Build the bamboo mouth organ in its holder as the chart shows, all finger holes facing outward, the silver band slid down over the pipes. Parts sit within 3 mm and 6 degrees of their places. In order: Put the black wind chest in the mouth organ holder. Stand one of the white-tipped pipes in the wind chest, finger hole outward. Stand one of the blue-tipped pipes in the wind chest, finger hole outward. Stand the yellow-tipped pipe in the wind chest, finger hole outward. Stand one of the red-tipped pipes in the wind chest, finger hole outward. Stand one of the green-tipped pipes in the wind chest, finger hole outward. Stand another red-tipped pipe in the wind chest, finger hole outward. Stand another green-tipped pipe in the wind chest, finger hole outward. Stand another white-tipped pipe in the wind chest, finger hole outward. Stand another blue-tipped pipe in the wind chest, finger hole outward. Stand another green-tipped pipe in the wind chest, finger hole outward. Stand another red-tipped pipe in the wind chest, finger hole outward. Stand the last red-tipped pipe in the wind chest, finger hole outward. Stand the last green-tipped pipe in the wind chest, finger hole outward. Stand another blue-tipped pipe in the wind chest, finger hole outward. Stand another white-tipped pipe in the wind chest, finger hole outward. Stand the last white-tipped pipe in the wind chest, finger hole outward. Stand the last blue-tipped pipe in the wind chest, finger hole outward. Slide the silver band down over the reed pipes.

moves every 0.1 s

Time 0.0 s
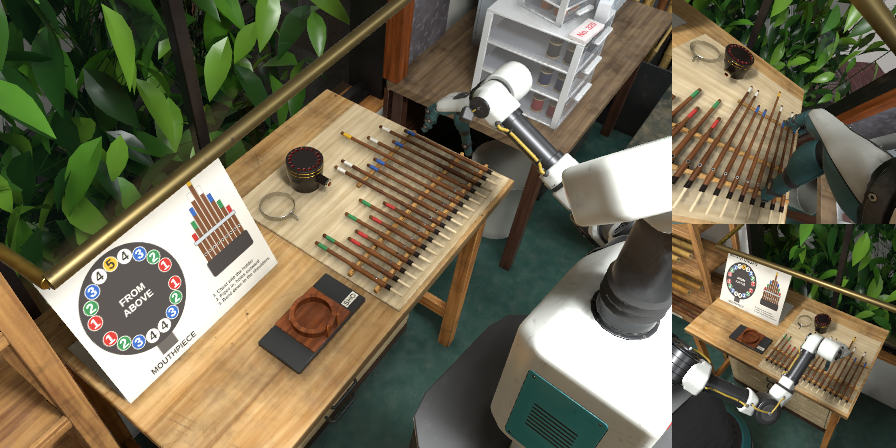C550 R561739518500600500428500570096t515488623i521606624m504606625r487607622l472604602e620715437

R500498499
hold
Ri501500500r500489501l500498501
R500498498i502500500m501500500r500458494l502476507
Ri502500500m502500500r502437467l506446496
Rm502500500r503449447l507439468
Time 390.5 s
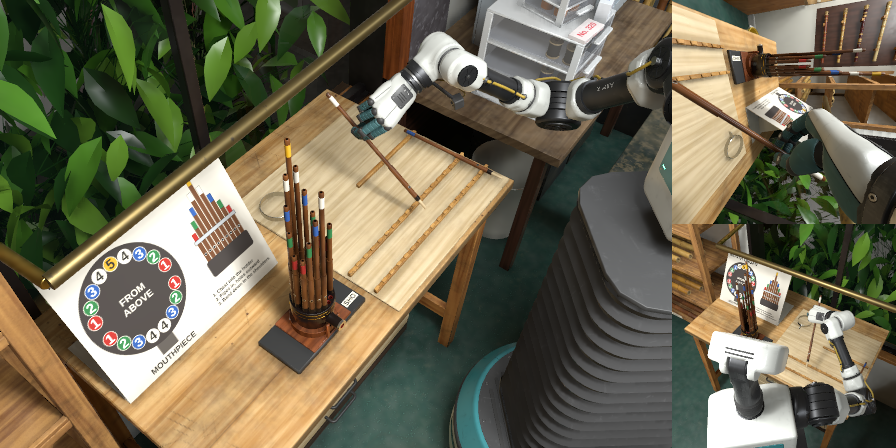C550 R512720505428566521469496405004t515538625i523557625m506557625r490543556l478542551e622723525

R496470485509501521500
R495469489509502521500
R495468493508503521500
R494467494508503521500
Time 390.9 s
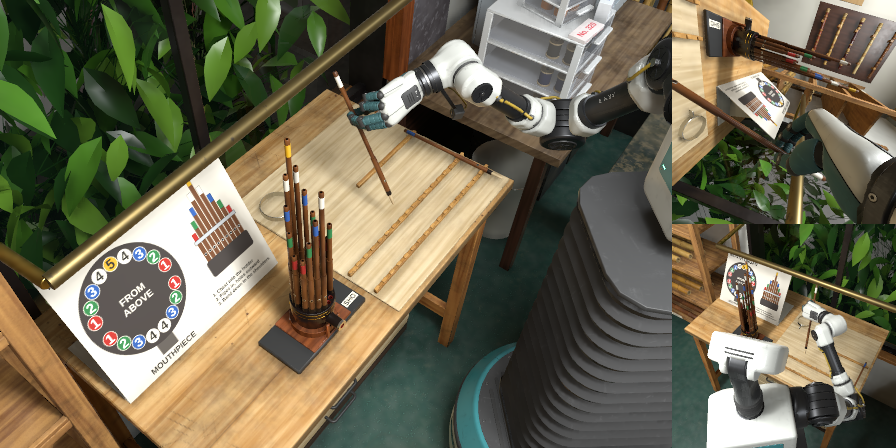C550 R509707501413538530467499406004t515538625i523557625m506557625r490543556l478542551e623729516

R493467496508502520500
R493468496507502519500
R494474497506502514500
R496481498504501510500
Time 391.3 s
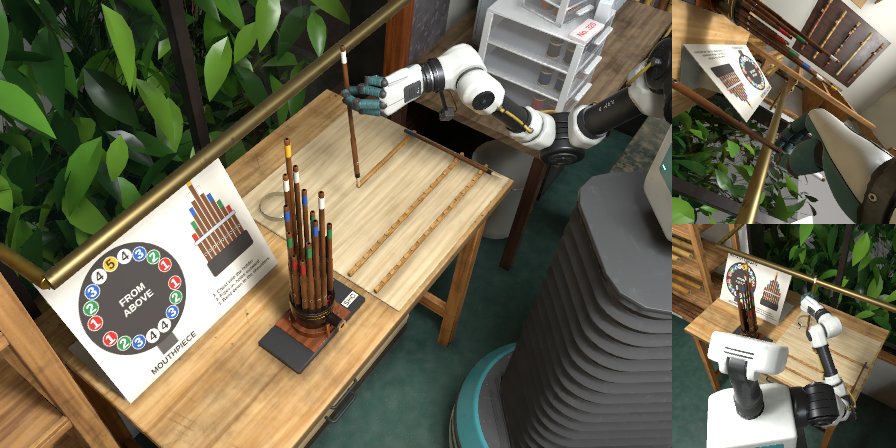C550 R506693500407512535464499407004t515538625i523557625m506557625r490543556l478542551e621733509

R498489499
R500495499501500502500
hold
hold
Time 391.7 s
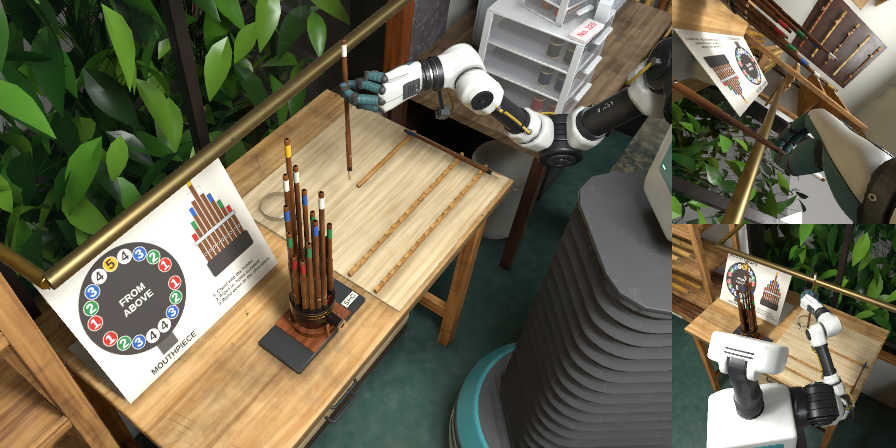C550 R505691500407506536464499407004t515538625i523557625m506557625r490543556l478542551e621733508

hold
hold
R501499499
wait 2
R500499498
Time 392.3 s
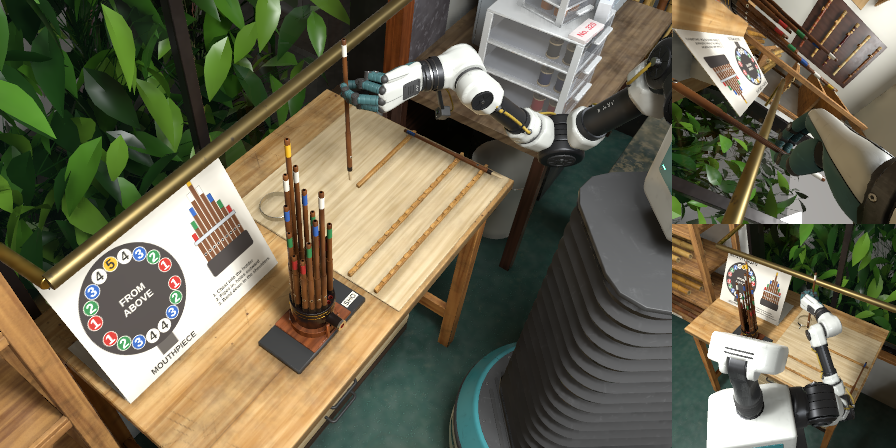C550 R505691500407507535464499407004t515538625i523557625m506557625r490543556l478542551e621733509

hold
hold
R501498499 B499503504
B494511514
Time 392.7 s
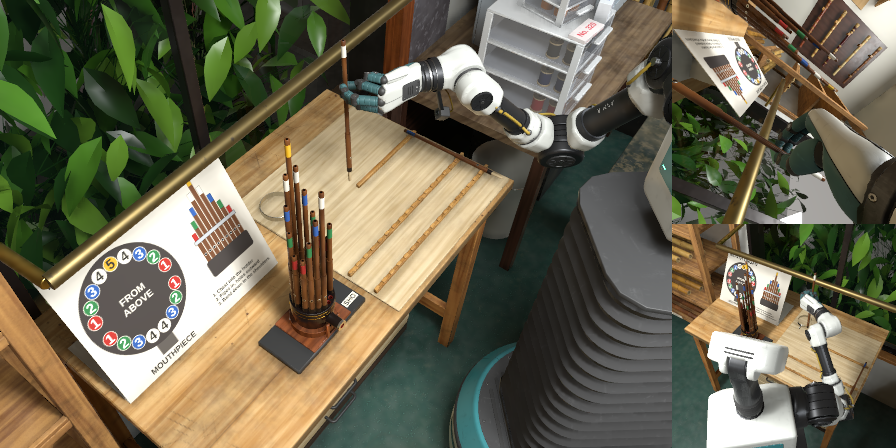C550 R505691499407507535465499406004t515538625i523557625m506557625r490543556l478542551e620733508

B488522529
B482533542
B478540551
B476543556
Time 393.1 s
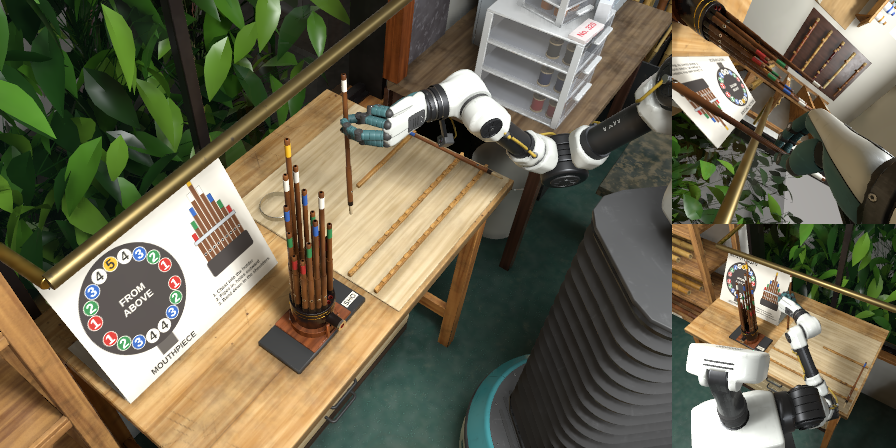C550 R506691469403506524476499403004t515538625i523557625m506557625r490543556l478542551e619733490

B476542555
B479537549
B484529539
Rt501515494 B490519525
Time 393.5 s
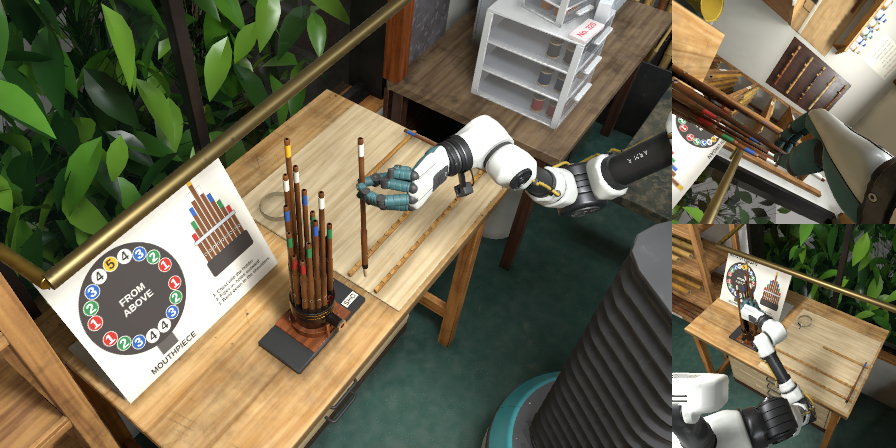C550 R511690434401506511489499401004t515538625i523557625m506557625r490543556l478542551e621733471

B495508511
hold
hold
hold
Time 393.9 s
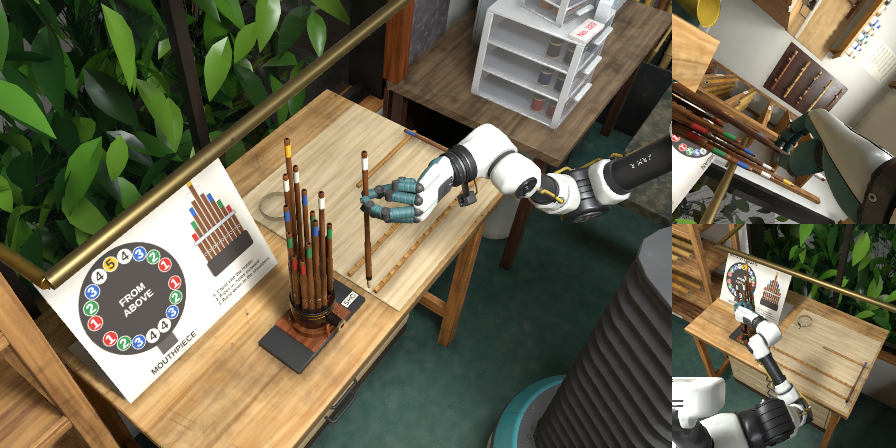C550 R513691427401507508492499400004t515538624i523557625m506557625r490543556l478542551e621733468

hold
hold
hold
hold
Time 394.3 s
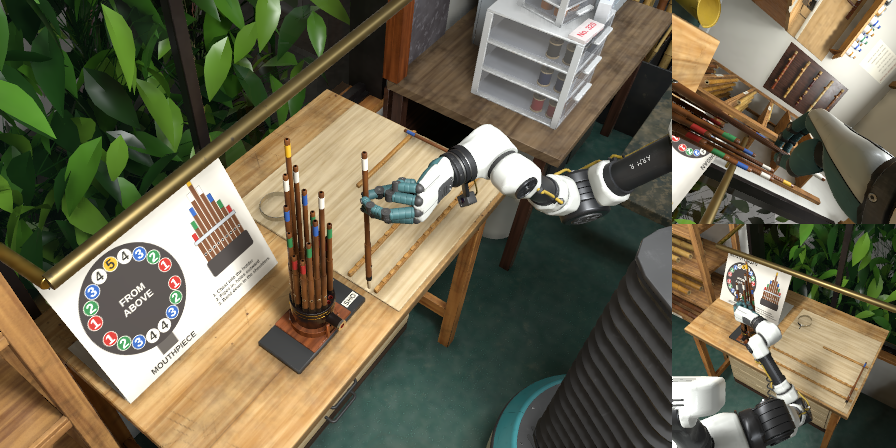C550 R513691426401507508492499400004t515538624i523557625m506557625r490543556l478542551e621733467

hold
hold
hold
R500500495
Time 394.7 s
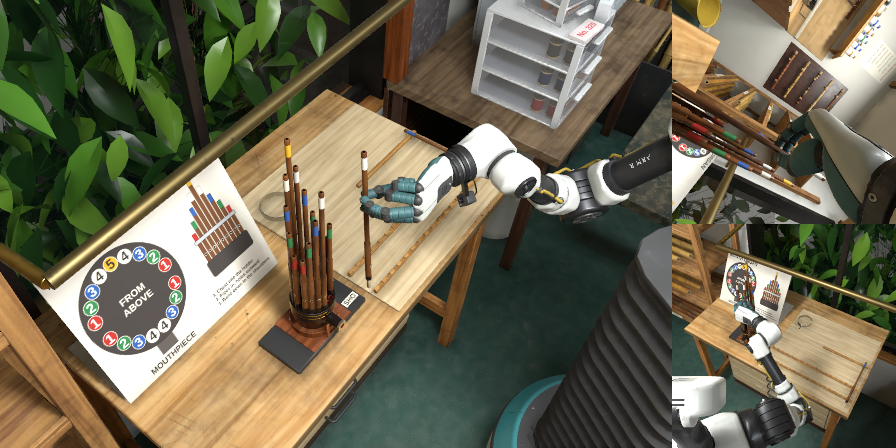C550 R513691427401507508492499400004t515538624i523557625m506557625r490543556l478542551e621733468

R498502493501500500500
R497504493
R497504496
R498502498
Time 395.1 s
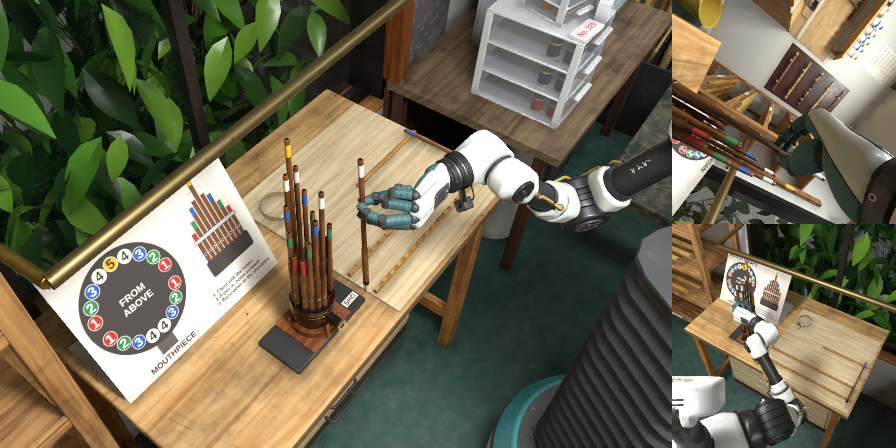C550 R511693425401507508492500400004t515538624i523557625m506557625r490543556l478542551e621734463

R499500499
hold
hold
hold
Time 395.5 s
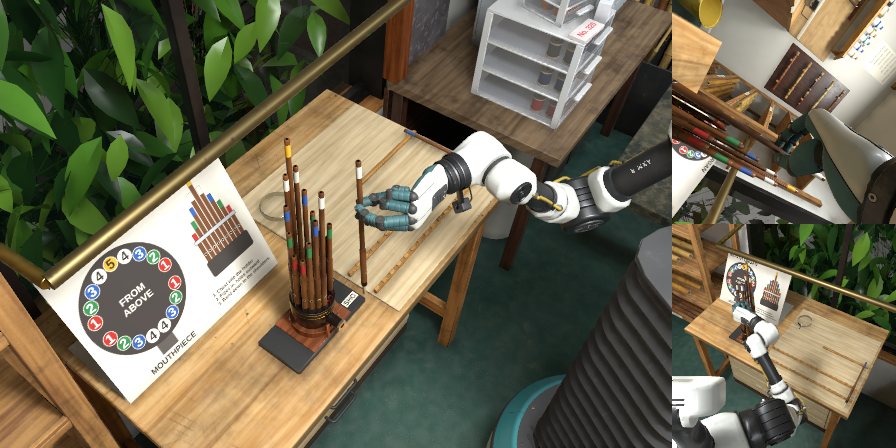C550 R511693425401507508492500400004t515538624i523557625m506557625r490543556l478542551e621734463

R495499495500502503500
R488500491500504506500
R484502489501505508500
R484502490501505508500
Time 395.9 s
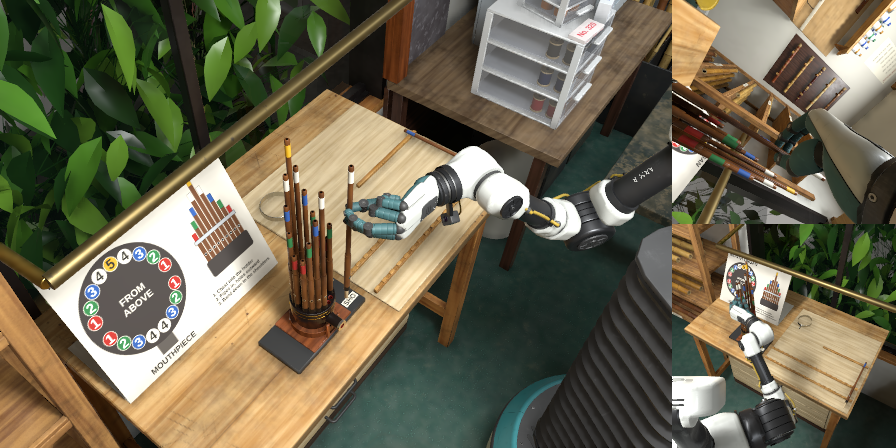C550 R505694422401498513487500401004t515538624i523557625m506557625r490543556l478542551e620736454

R486503494
R489503498500501502500
R493502499
R497500499
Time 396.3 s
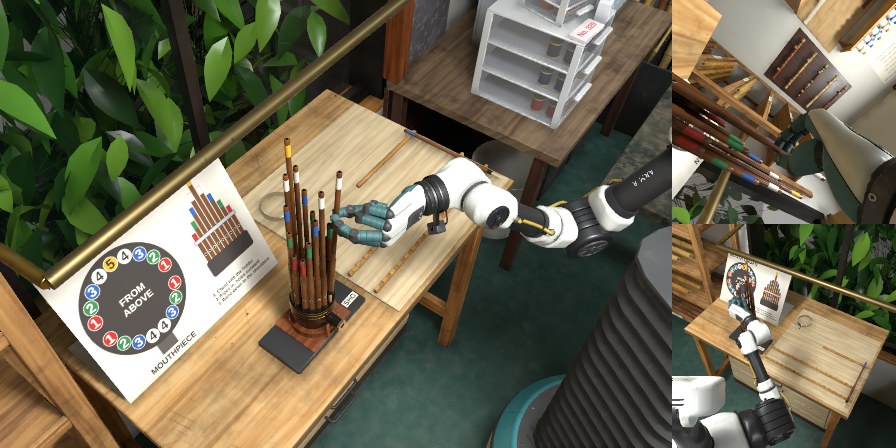C550 R500696421401495515485499401004t515538624i523557625m506557625r490543556l478542551e619735449

R500498499
hold
hold
R501500499500501500500
R500502499500502500500
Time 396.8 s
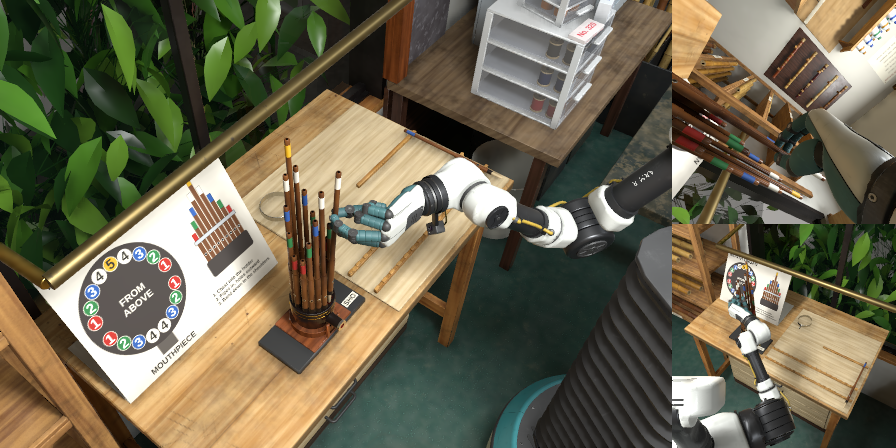C550 R500696421401495516484499401004t515538624i523557625m506557625r490543556l478542551e619735449

R500503499
R501502499
R502501500
hold
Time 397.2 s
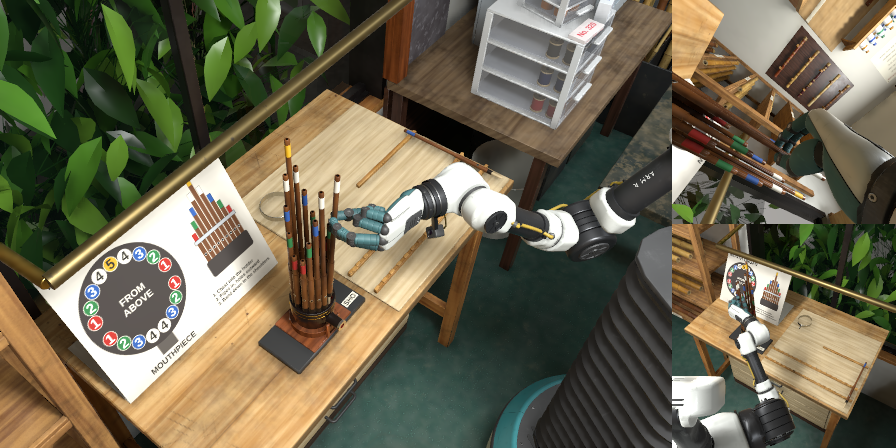C550 R500698421402495517483499401004t515538624i523557625m506557625r490543556l478542551e619736448

hold
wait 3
R501497499
hold
hold
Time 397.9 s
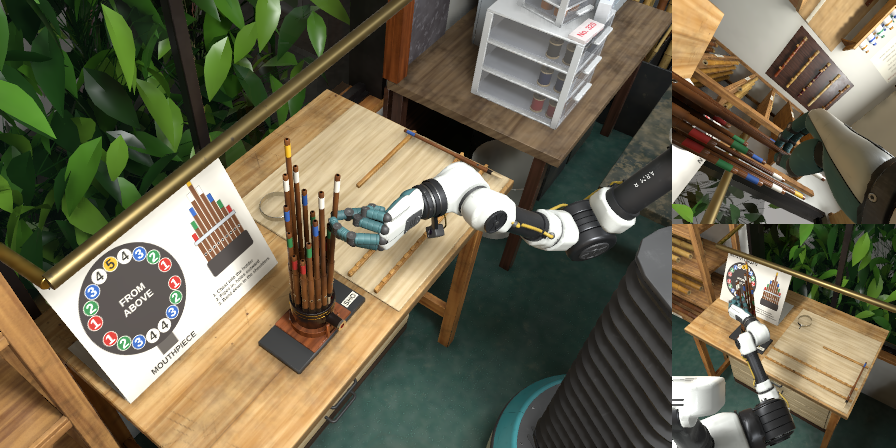C550 R500697421402495517483499401004t515538624i523557625m506557625r490543556l478542551e619736448

R502498499
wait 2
R501501499500501501500
R501504499
R500505499
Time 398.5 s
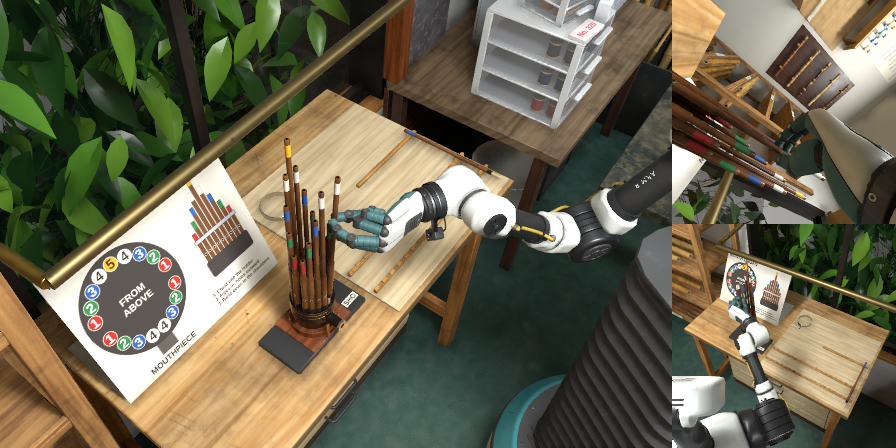C550 R500699421402495518482499402004t515538624i523557625m506557625r490543556l478542551e620736447

R499505499501500499500
R497506499501500498500
R497506498500500498500
R498506498500500498500
